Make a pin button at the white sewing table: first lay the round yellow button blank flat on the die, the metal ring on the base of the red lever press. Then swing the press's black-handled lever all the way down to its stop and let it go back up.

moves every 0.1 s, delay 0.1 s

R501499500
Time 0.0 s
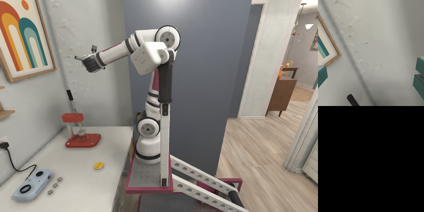C523 R400523479456507590585535539120e511495416

hold
R500501500499500501500
R498504500498499502500
R495508501496499502500
R494511501495499503500e493499497
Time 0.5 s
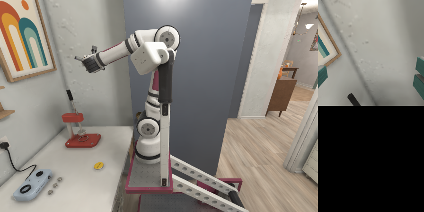C523 R399525479455508589584537539120e510495416

R492515501493498505500e492498495
R491519501491498506500e491498496
R489524500489498506500e489498497
R489528500488498507500e487498498
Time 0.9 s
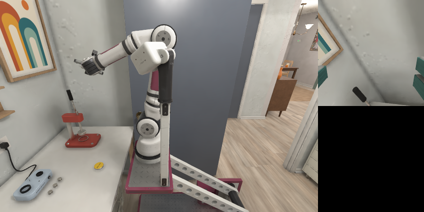C523 R395533479452515587580548536120e505494414

R489532501485498508500e486498498
R489536501483499509500e484498498
R490541501481500509500e482498499
R491543500479501510500e481498501
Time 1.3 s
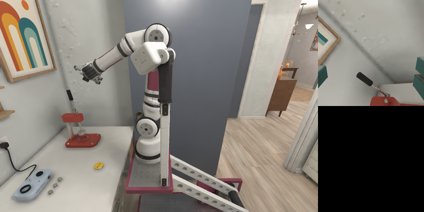C523 R390548480448528581573564524120e498493413

R493547499476503510500e480498502
R495550498473505510500e479499503
R497552497472507511500e478500506
R500554498471509511500e476500509
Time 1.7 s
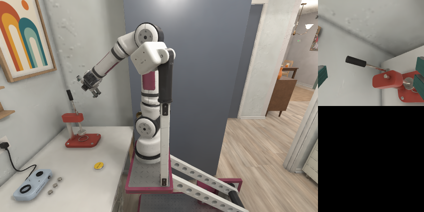C523 R386569479447548570562578493120e489493415

R503555499470512510500e474501512
R505554501470515510500
R507556500469518509500
R511556498468520509500
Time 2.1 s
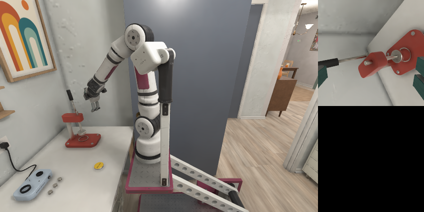C523 R387594479450568554543574448120e477494421

R514554496467523508500
R515552493467525507500e476508527
R516550491467526506500
R519548488467528505500
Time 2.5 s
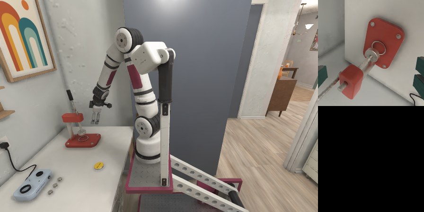C523 R393617477457584533510541409120e466497432

R519544484467529504500
R519539482467530503500e484513533
R519535481467530501500e487515535
R519532479467531499500e489516535
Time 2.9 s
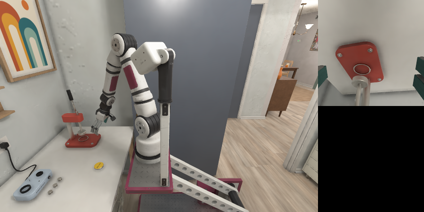C523 R401636470461592507466492406120e459502446

R517527478468531498500e490517533
R515522478469530498500e493517532
R514518477469530497500e495518532
R512513478471528495500e498517530
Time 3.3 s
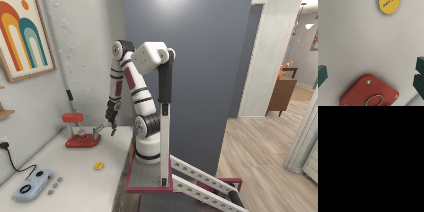C523 R407648460461590480429457445120e455510460

R511509479472527495500e500517529
R509507481472525495500e501518528
R508504482473524494500e502518526
R506501483475522494500e504516524
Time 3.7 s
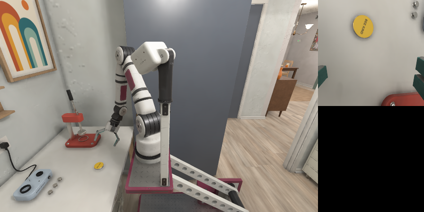C523 R412652452456580460413451497120e456517471

R505499485476520494500e505516522
R504498487478517495500e505516520
R504497489480515495500e505514518
R503496490482514496500e505513516
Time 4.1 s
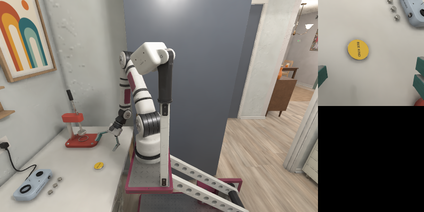C523 R413652445449569448414465538120e458523480

R502496492485512496500e505511513
R502496494487509497500e504509511
R501496495489507497500e504508510
R500497496492505498500e503506507
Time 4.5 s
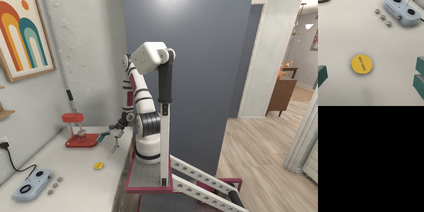C523 R414651443444560443421481558120e460528485

R501498498495504499500
R501498499
R501498499499501500500
hold
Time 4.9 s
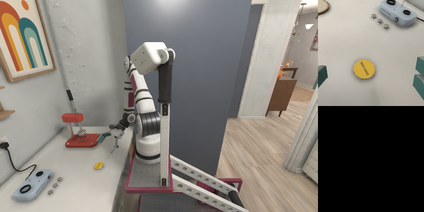C523 R414650442442557442423486563120e460529486

hold
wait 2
R501498500
R501497499
R501497499
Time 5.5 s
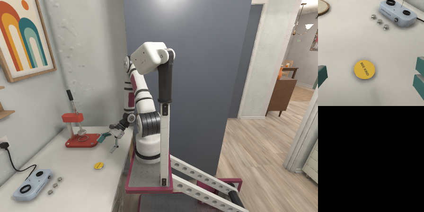C523 R414650442442557442423486563120e460528486

hold
hold
R497507494500500500464
R493517489500500500460
R490525485500500500460
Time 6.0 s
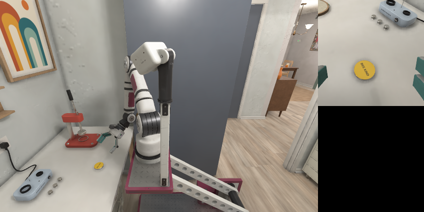C523 R413652440442557442423486563109e458533489

R490529484500500500478
R491529485
R493526487
R495522491
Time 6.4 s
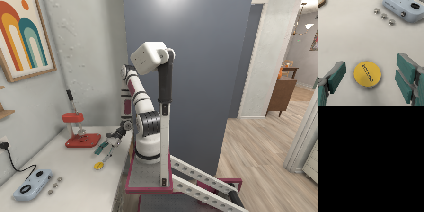C523 R409665434442556441423486563076e450548495

R496518494
R498513496
R500508498
hold
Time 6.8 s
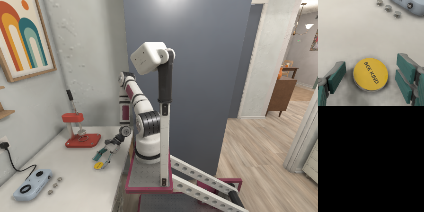C523 R407673431442556441423486563076e446556497

hold
R500498499500500500475
R500499499
hold
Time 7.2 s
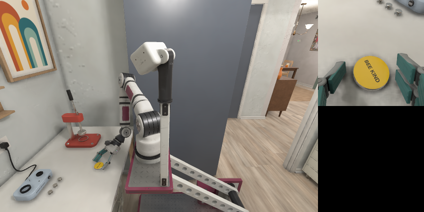C523 R407673431442556441423486563065e446556497

hold
hold
hold
R498492503
R495485508500500499500
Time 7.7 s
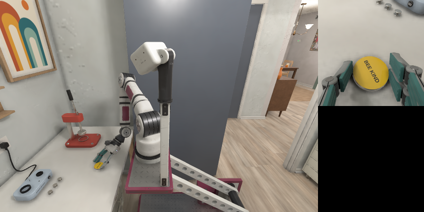C523 R407673431442556442424486563055e447555497

R491481516501505500500
R488482522500511500500
R487485524500515500500
R486488525500517501500
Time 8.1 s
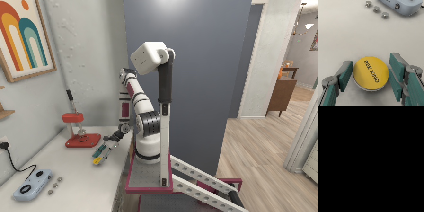C523 R402666439436557448431487571055e451546495

R486491525500518501500
R485493526500519500500
R485494526500519500500
R485494526500519500500
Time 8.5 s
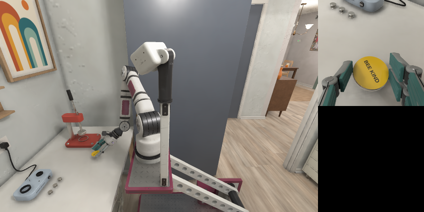C523 R396663450425557467452487587055e452544494

R486495526501519501500
R485496526501519501500
R485497526501519500500
R484497526500519500500
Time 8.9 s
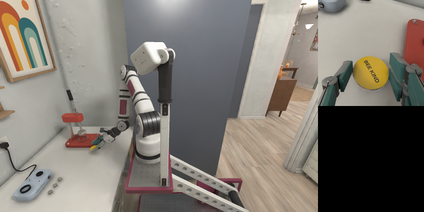C523 R389662462418557489478486596055e450543492

R484497526500519500500
R485498525500519500500
R485499524501519500500e480500489
R484499524501519500500e479502488
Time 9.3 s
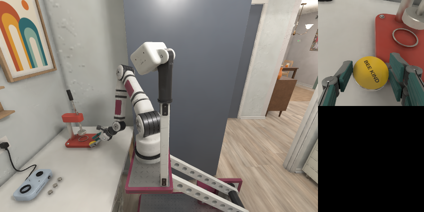C523 R382661473419557512506487599055e444543489

R484500524500519500500e481502489
R483501524500517500500e482503489
R483501522501513500500
R484501520500508500500
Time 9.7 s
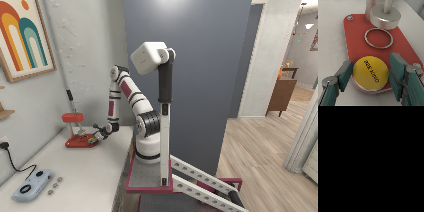C523 R374662484425557533531486594055e437544484

R487501515
R490501511500501500500
R494499506
hold
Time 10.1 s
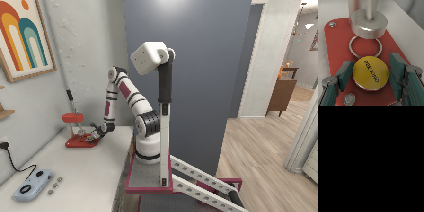C523 R369664490427557537536486592055e436545485

hold
hold
R495499502
R487500505
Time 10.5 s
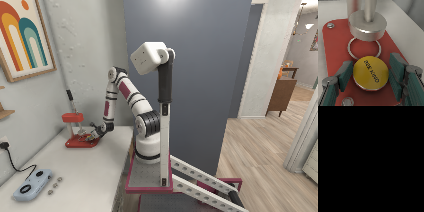C523 R368663491427557537536486592055e435545484

R482501507
R480500508
R481500507
R483500506
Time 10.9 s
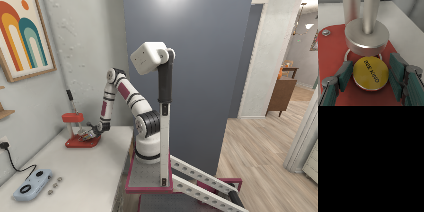C523 R359665494427557537536486592055e433547484

R487501505
R490501504
R494501502
R497500501500500500531
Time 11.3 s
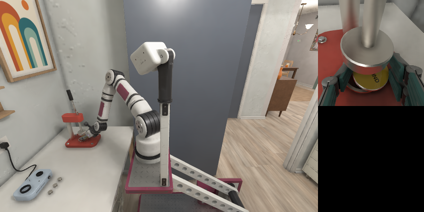C523 R354666496427557537536486592055e431549484

R499500500
hold
hold
R501497499499500501500
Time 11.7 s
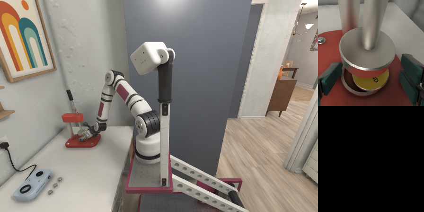C523 R354666496427557537536486592087e431550484

R499495499493500503500
R497492499487500505500
R495491498484500507500e536510531
R494491495484499507500e538517533
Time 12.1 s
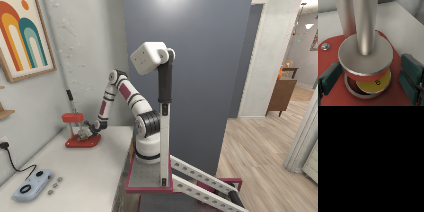C523 R352664495423558528536503593087e439552491

R495494495489499505500e527514523
R496497493494500503500e513510512
R496499492e503507505
R498499494
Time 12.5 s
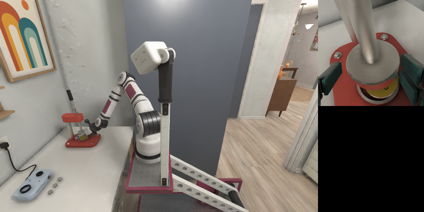C523 R350663493420557521536515592087e446557497

R499499496
hold
hold
R501498500
R502497499
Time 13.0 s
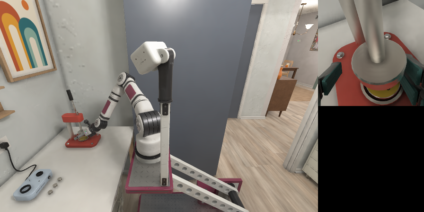C523 R350664492420556521536515592087e445557497

R511494497
R521491495500499500503
R529483495501498499503
R533477495503496499507
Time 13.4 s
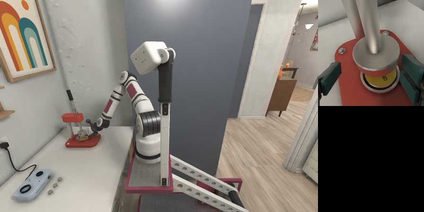C523 R358660491420557521535515593090e451552498

R529471497507491498500
R523469500510487496512
R517467503511485495500e522461483
R513465505511485495507
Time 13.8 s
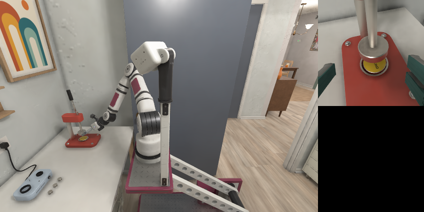C523 R368648491420558515519501598102e462537494

R509464507511485495500
R506463509511485495506
R503464510511485496500
R501463510512485496504
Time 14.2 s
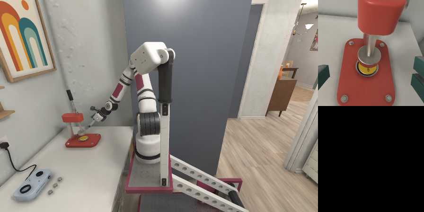C523 R371633494422562508496483599115e473526487

R500464510511485496500
R499464510511485496500
R499464511511486496500
R497463509512485495500
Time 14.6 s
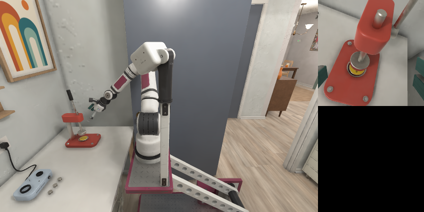C523 R370618499426567502474468591119e485524487

R496464508511485495500
R495464508511486496500e516513512
R495464507511485496500e510513511
R494464507511485496500e503510508
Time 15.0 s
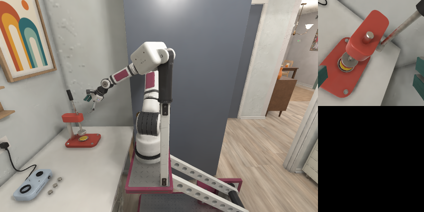C523 R368602503431572498452456576119e492528492

R491465505511485496500e496507506
R489465504511486496500e490505504
R487465502511486496500e484502502
R485467500511486496500e480501500
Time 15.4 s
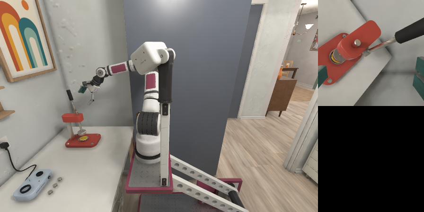C523 R363588505436577496434449555119e488531493

R482467499512485496500e474500499
R479470499512485495500e469500498
R476475499511486495500e464502497
R471483498511486496500e460505496
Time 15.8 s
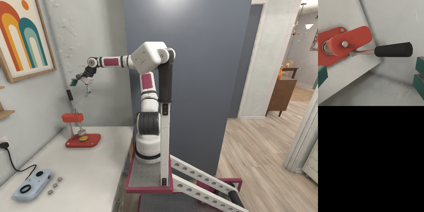C523 R354576505443582496421447530119e475531493

R470499498512486496500e460509497
R472512499512486496500
R480522500510488497500
R488525499507491498500
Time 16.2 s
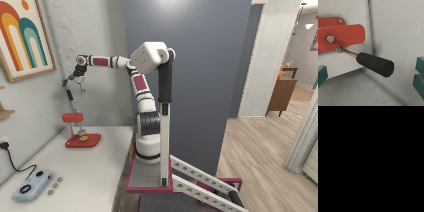C523 R342580505449586498414449504119e459536492

R498522499504496499500
R504517499
R505508500
hold
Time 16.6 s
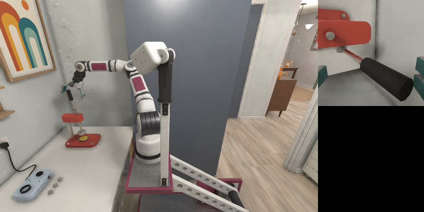C523 R342588505450587500413450499119e459538493

hold
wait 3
R502497499
hold
hold
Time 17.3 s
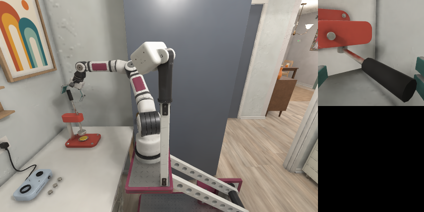C523 R343588505450587500413450499119e460538493

hold
R513496500e512500504
R528494501
R544495502
R553500501e552488503
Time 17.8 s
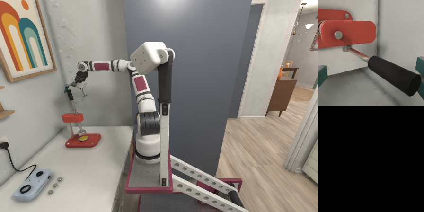C523 R350587506450586500414450499120e470535494

R558507500e555492502
R556512500e553496500
R553519500e549499499
R549523500e544502499
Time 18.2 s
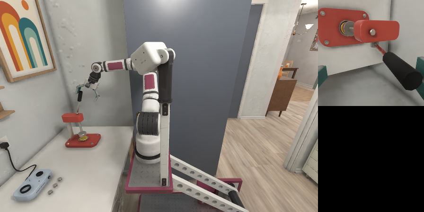C523 R374591506449586500414449499120e493532494

R543528500e538506500
R539532500e532508500
R533535500e525509501
R528538500e520510502
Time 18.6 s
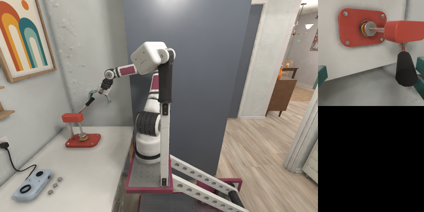C523 R391604506449586500414449499120e508535494

R521535500e512510503
R515530500e507508504
R510524500e502506504
R507520500e500505503
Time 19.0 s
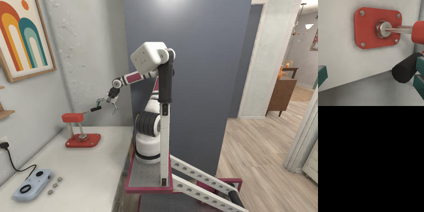C523 R399619506449586499414449499120e513539496

R505515500e499504503
R505517500e496504503
R506517500
hold
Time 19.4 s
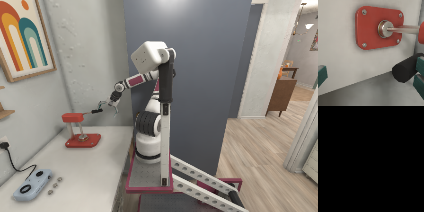C523 R400623506447585500415447499120e514541496

hold
R501496500
R498485500
R491469500e491489496
